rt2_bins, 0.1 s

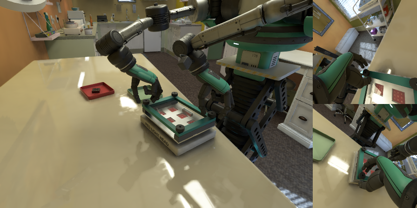R 491 -102 103, 1 1 -100, -94 34 0, 37, tips 15 21 125, 24 72 125, 6 73 126, -10 41 66, -22 38 59. L 367 94 101, 0 0 -100, 59 -81 0, 36, tips 15 -21 124, 24 -72 125, 6 -73 125, -10 -40 66, -21 -39 60. Base. Camera 780 372 380, -51 -72 -47, -82 58 1

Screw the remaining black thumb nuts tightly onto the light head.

0 128 128 128 127 128 156 156 128 128 128 128 128 128 128 128 128 128 128 128 128 128 128 127 128 128 128 128 171 157 128 128 128 128 128 128 128 128 128 128 128 128 128 128 128 128 128 128
